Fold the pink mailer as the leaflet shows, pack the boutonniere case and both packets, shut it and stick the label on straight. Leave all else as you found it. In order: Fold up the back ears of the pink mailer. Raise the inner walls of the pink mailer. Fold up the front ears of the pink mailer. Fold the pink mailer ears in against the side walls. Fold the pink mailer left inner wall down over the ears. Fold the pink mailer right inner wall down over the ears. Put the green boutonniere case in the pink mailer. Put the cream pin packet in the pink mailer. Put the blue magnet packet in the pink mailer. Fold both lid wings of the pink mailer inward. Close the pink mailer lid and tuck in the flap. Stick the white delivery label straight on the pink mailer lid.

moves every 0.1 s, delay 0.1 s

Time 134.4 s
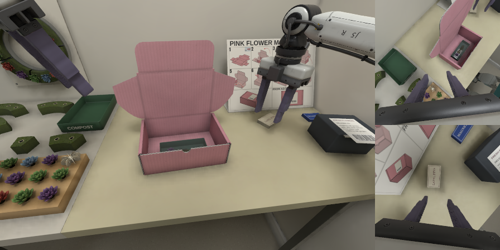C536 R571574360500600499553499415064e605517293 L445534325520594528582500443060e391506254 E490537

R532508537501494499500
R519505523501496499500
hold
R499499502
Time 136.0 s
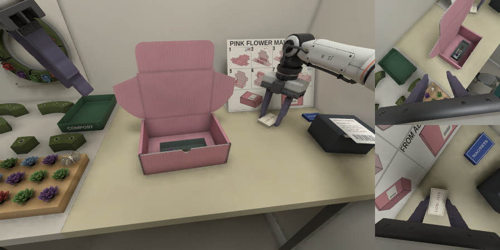C536 R582589372500600500559500419053e598526299 L445534325520594528582500443060e391506254 E490537

hold
R500500500500500500495
hold
R500497500500500500495
R500485500
R497473498501499500500
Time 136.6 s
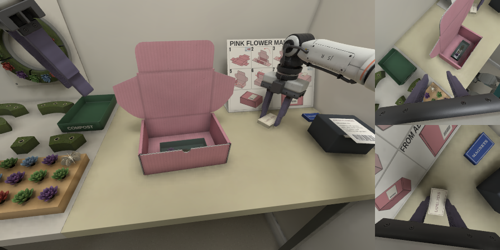C537 R582589372500600500559500419048e598526299 L445534325520594528582500443060e391506254 E490537

R485471487500493500500e505483493
R473475476500487500500
R467478470499484500500
R465478470499484500505
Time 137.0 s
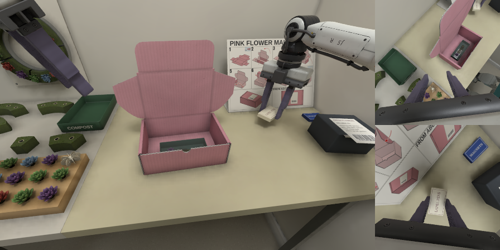C537 R576578367500600501567500426048e601519296 L445534325520594528582500443060e391505254 E490537

R465478470499484500500
R465478470499484501500
R465480470499484501500
R463482472499484500500e494489499
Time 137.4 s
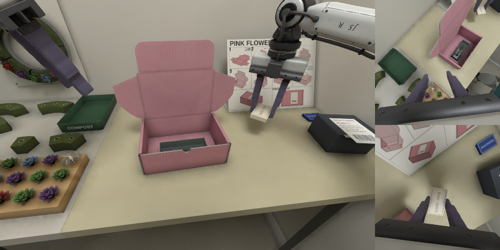C536 R561568354501600501583500444048e603515293 L445534325520594528582500443060e391505254 E490537

R459488477499483500500e487489503
R456495482499483500500e482492507
R454501485499484501500e478495510
R452504487500484501500
